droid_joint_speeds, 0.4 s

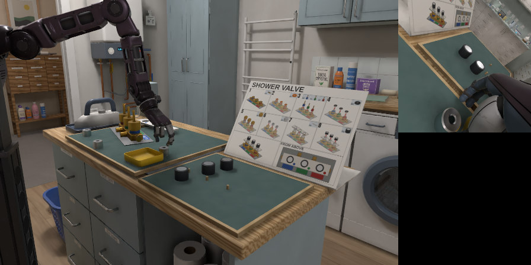R joints 12 115 -108 107 -127 29 -6, -62 -582 65, 0 0 -100, -82 -57 0, 46, tips 13 10 104, 20 68 105, 5 69 105, -9 34 56, -18 33 51. Torso joints 713. Base. Camera -1058 -428 372, 93 -26 -27, -27 -96 0

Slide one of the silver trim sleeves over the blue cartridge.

[0.06, -0.15, -0.06, -0.09, -0.08, 0.02, 0.12, 0.43, 0.000, 0.000, 0.000, 0.000, 0.000, 0.000, 0.000, 0.000, 0.000, 0.000, 0.000, 0.000, 0.000, 0.000, 0.000, 0.000, 0.000, 0.000, 0.000]
